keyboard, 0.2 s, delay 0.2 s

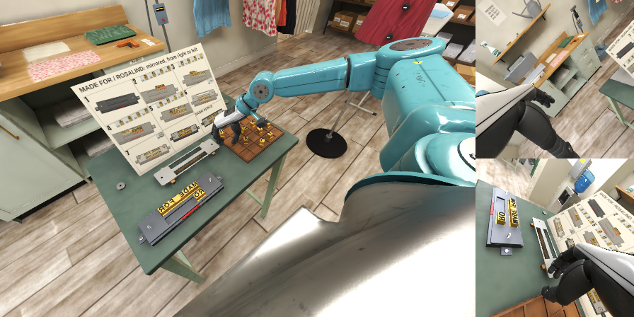R -36 454 433, 1 100 -1, -100 1 9, 26, tips 15 27 124, 24 67 125, 7 67 125. L -551 100 59, 0 100 0, 61 0 -79, 96, tips 15 12 123, 21 -106 124, 4 -106 125. Base. Head -38 52. Camera 520, 0 79 62, 100 0 0

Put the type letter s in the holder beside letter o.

R> d10 w26 e18
